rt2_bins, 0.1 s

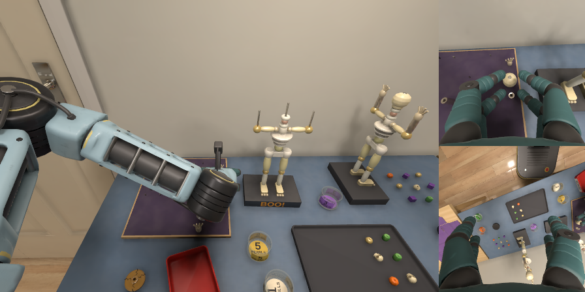R 381 -281 377, 0 0 -100, 0 100 0, 112, tips 19 -66 131, 19 66 131, -19 66 131, -19 -66 131. L 512 163 70, 76 21 -62, 27 -96 1, 19, tips 19 18 131, 19 -18 131, -19 -18 131, -19 18 131. Base. Head 20 37. Camera 134 29 481, 75 27 -61, 34 -94 0

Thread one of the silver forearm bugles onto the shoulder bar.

0 128 128 128 128 128 128 0 128 128 128 128 128 128 128 128 128 128 128 128 128 128 124 128 128 128 210 128 128 128 128 128 128 128 128 128 128 128 128 128 128 128 128 128
